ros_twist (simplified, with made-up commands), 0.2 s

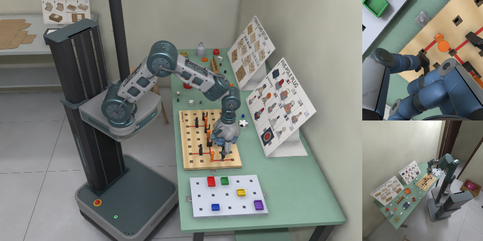R 544 121 95, 0 0 -100, -65 76 0, 21, tips 0 -20 156, -15 0 129, 0 20 157, 23 0 97. Base. Camera 934 -705 1042, -45 60 -66, 80 60 1

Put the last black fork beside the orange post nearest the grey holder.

twist: {linear: {x: -0.006, y: 0.005, z: -0.030}, angular: {x: 0.01, y: 0.00, z: 0.03}}
gripper: {position: 0.006}
thumb: {thumb_x: 0.000, thumb_y: 0.000, thumb_z: 0.000}
index: {index_x: 0.000, index_y: 0.000, index_z: 0.000}
middle: {middle_x: 0.000, middle_y: 0.000, middle_z: 0.000}
ring: {ring_x: 0.000, ring_y: 0.000, ring_z: 0.000}
cmd_vel: {linear: {x: 0.000, y: 0.000}, angular: {z: 0.00}}
